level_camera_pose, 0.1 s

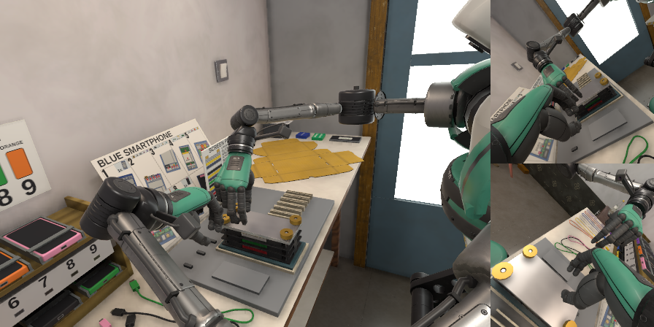R -36 363 579, 0 100 0, -31 0 -95, 35, tips 15 21 125, 24 72 125, 6 72 125, -10 40 66, -22 39 60. L -97 327 462, 16 94 31, -46 35 -82, 17, tips 15 -31 125, 23 -63 125, 6 -63 125, -10 -41 66, -21 -39 59. Base. Camera 494, -3 38 92, 100 9 0
R491591395500600500469500405035t500500500i500500500m500500500r500500500l500500500 L476582365516594531454535418017t500500500i500500500m500500500r500500500l500500500 B500500500

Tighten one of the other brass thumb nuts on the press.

R482591400499600500482500402035l500499500 Lm500501500r500501499
